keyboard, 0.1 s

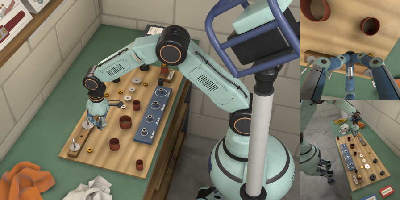R -208 1165 1075, 0 100 0, -52 0 -86, 3, tips 0 -9 146, 8 5 146, -8 4 146. Base. Camera 1268, 0 69 72, 100 0 0

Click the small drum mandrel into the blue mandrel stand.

> d24 r3 w3 x2 middle -1 0 0
